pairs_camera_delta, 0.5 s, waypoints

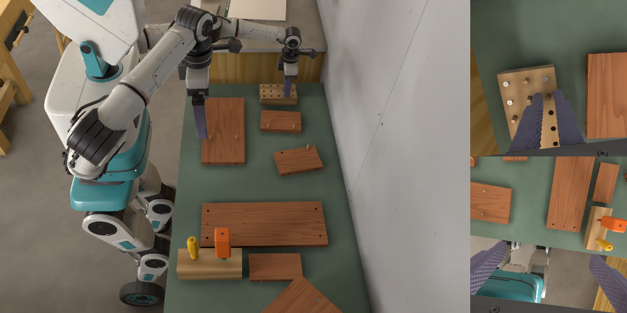R -81 -109 1012, 1 62 78, 1 78 -62, 128. L 210 -266 1637, 2 62 78, 2 78 -62, 18. Base. Camera 1180, -1 -62 -78

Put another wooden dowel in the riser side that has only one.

R: position x=+0 y=+0 z=+0 | L: position x=+0 y=+5 z=+6 rotation rx=+0.0 ry=-0.4 rz=+0.3 grip=-18
